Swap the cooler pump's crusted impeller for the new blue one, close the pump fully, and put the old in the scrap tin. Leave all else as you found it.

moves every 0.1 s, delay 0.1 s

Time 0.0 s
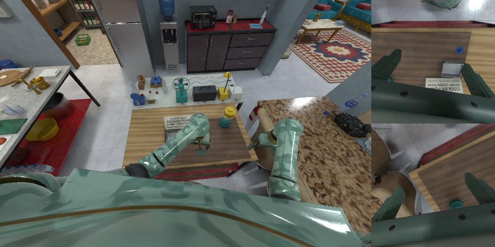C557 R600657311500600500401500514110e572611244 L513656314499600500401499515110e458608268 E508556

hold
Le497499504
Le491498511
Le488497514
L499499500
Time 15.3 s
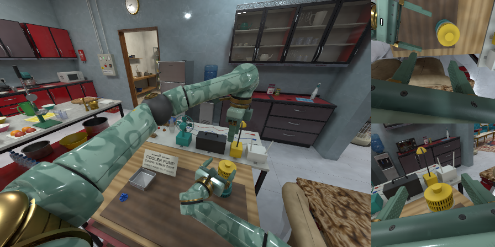C529 R542605349566505575575500434098e557588258 L547572352500600500559500581058e479534334 E535528

R501520500e504523502 L500520501e498517504
R500524500e503525502 L500524501e498522505
R500529499e502528501 L499529500e498525506
R500527500500500500500e502527501 L500527499e498524506
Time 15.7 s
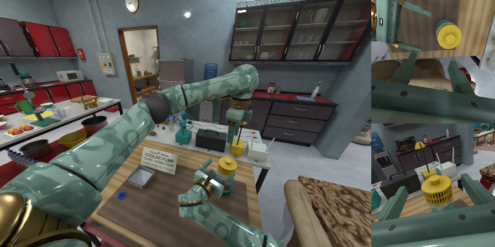C529 R541605347566505575575500434098e557589257 L546573350500600500559500581058e478533334 E535528

R500525500e502526501 L500525499e499523506
R500522499e503525502 L500523500e499521505
R500521499e503525502 L500522500e499520505
R500520500e503524503 L500519500e500519505
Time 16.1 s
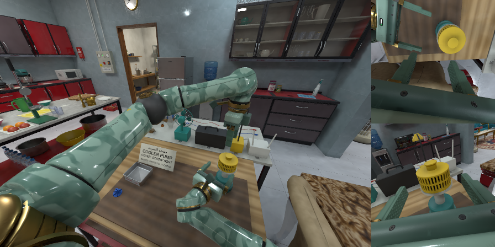C529 R539607345566505575575500434098e556592256 L545575348500600500559500581058e475534334 E535528

R499520500e503524503 L500519499e500519505
R500521500e503525503 L500521499e499520506
R500521500e504526502 L499521500e499520506
R500521499e504526503 L499521500e499520506
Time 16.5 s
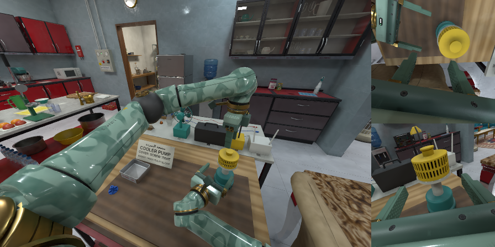C529 R537607342566506575575500434098e555592254 L543574345500600500559500581058e473532334 E535528

R500520499e504526503 L500521499e499519506
R500520500500500500500e503526503 L500521499e499519506
R500520500e503526503 L499520499e499518506
R500516499e504524504 L499516499e499515506
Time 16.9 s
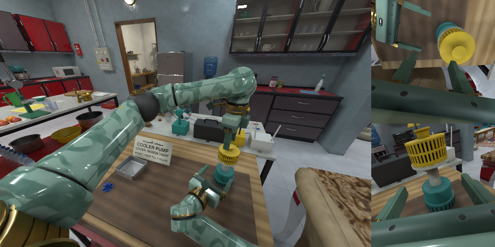C529 R535606339566506575575500434098e555594252 L540574342500600500559500581058e470531333 E535528

R500510499e505520504 L499509498e499510504
Le499504502
R499500499501500500500
hold
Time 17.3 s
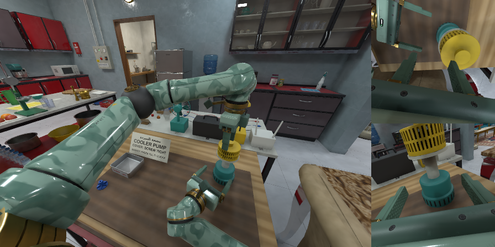C529 R533604336566506575575500434098e554594251 L538571339500600500559500581058e467528332 E535528

hold
hold
R501501500 L505501507
R502501500500500499500 L510500514
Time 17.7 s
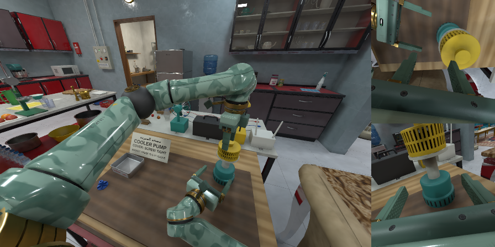C529 R533604336566505575575500434098e554595251 L538571339500600500559500581058e467528333 E535528

L515501521
L516501523
L514501520
L511500515
